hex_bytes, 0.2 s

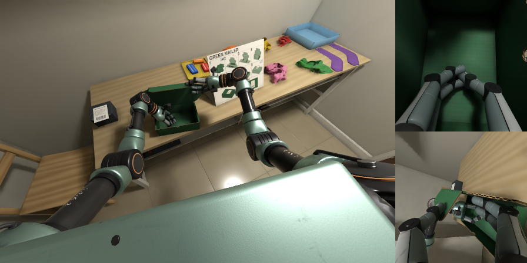R -32 457 550, -93 33 13, 36 85 38, 53, tips 0 -39 146, 12 27 145, -12 35 147. L -150 653 474, 49 86 12, 21 2 -98, 0, tips 0 3 143, 12 0 145, -12 4 139. Base. Camera 671, 0 85 53, 100 0 0

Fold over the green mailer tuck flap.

7608F18507FB7F285090380080F7F680081D7FC8008008008008047FC800800800FFF800800800800800800800800800800800800
